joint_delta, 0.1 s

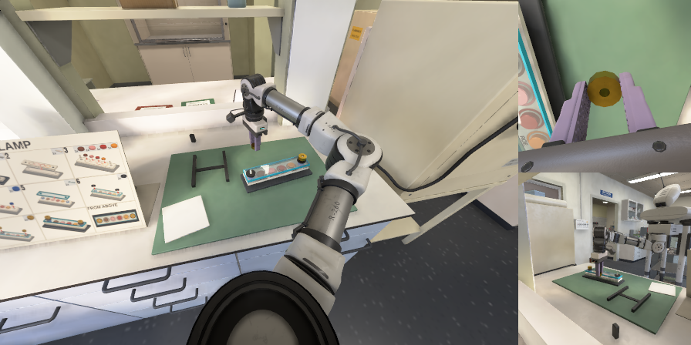R joints 37 100 -84 82 -81 97 -76, 819 47 96, 0 0 -100, 85 52 0, 30. Torso joints 625. Base. Head 3 46. Camera 251 4 518, 70 3 -71, 5 -100 0

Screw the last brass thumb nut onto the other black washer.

R528498529561510521288491 B500500500 E501500
